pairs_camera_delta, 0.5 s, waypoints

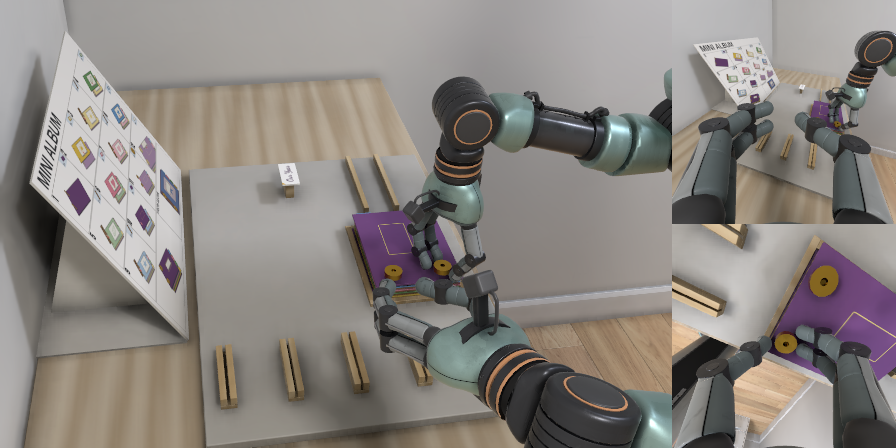R 149 55 1111, -3 81 59, -66 -46 60, 27, tips 0 -23 146, 12 21 147, -12 21 146. L 71 69 776, -46 -36 81, 89 -25 39, 23, tips 0 21 145, 12 -20 146, -12 -19 146. Base. Camera 1554, 3 -81 -59

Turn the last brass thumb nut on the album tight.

R: position x=+1 y=-2 z=+1 rotation rx=+2.1 ry=-51.8 rz=-37.8 grip=+1 thumb thumb_x=+0 thumb_y=+0 thumb_z=+0 index index_x=+0 index_y=+0 index_z=+0 middle middle_x=+0 middle_y=+0 middle_z=+1 | L: grip=+1 thumb thumb_x=+0 thumb_y=+0 thumb_z=+0 index index_x=+0 index_y=+0 index_z=+0 middle middle_x=+0 middle_y=+0 middle_z=+0 | base forward=+0 left=+0 turn_left=+0.0
